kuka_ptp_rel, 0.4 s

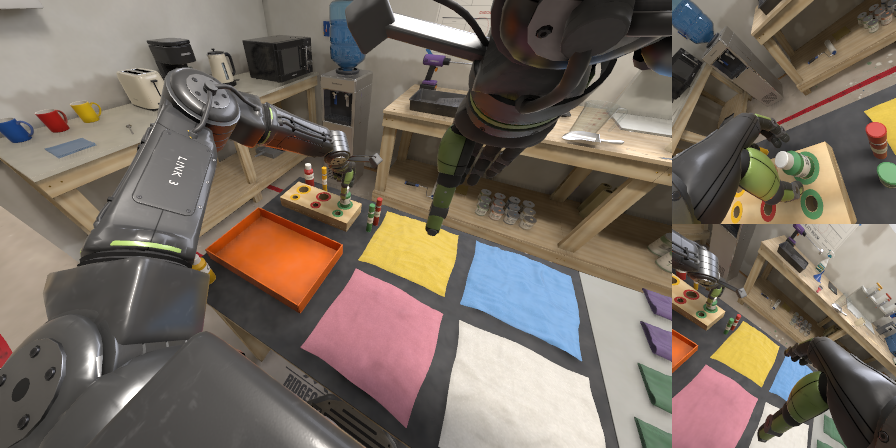R joints 127 13 -79 107 -87 101 -85, 360 33 381, 0 0 -100, 100 0 0, 96, tips 15 -12 123, 21 106 124, 4 106 125, -13 107 122, -28 104 102. L joints -66 147 36 76 84 -37 65, 645 314 108, -1 2 -100, -97 -25 0, 58, tips 15 -10 125, 24 -83 125, 6 -83 126, -10 -40 66, -21 -39 59. Torso joints 406. Base. Head 30 45. Camera 94 42 558, 62 35 -71, 49 -87 0

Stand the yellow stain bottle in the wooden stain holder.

L: PTP_REL {A1 3.53, A2 -1.09, A3 0.86, A4 1.09, A5 2.86, A6 -2.79, A7 -3.42}
L: GRIP(59.6)
L: SET_thumb({thumb_x -0.1, thumb_y 1.1, thumb_z 0.0})
